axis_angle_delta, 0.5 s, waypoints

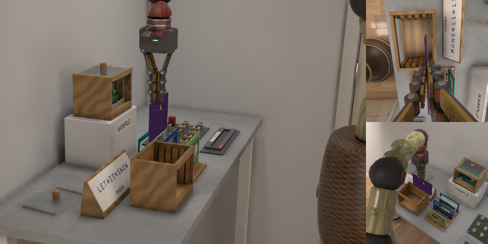R 611 307 277, 0 -1 -100, 100 7 0, 2. Base. Camera 12 1742 663, 33 -90 -28, -94 -35 3

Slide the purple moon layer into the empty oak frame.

position: 0.4 5.1 -1.2; rotation: 0.42 -0.66 -0.63 0.8; gripper: 0.0
base: 0.0 0.0 0.0
